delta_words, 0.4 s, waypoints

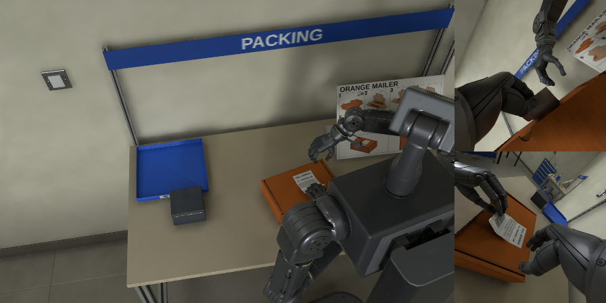R 287 1197 966, 0 100 0, -98 0 -17, 31, tips 13 17 104, 18 61 105, 3 62 106, -10 62 102, -23 63 92. L 252 1223 853, -28 43 86, 13 90 -41, 0, tips 14 -39 102, 17 -47 105, 4 -47 105, -11 -44 102, -23 -45 92. Base. Camera 1327, -4 76 65, 100 5 0

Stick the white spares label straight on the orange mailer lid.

R right 0 close 1t500500500i500500500m500500500r500500500l500500500 L left 4 down 1 away 5 open 1t501492497i500507498m500503499r500501500l500501500 B500500500
